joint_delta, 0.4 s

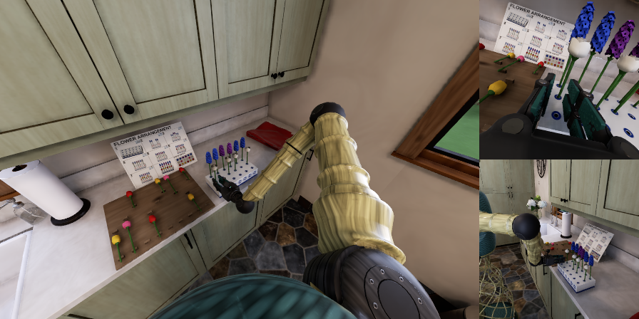R joints 104 50 26 127 -33 74 136, 700 -265 108, 98 13 -17, 13 -99 0, 26. Torso joints 832. Base. Camera 123 -47 770, 65 -41 -64, -53 -85 0

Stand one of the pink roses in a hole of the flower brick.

R547441522580718467436505 B500500500
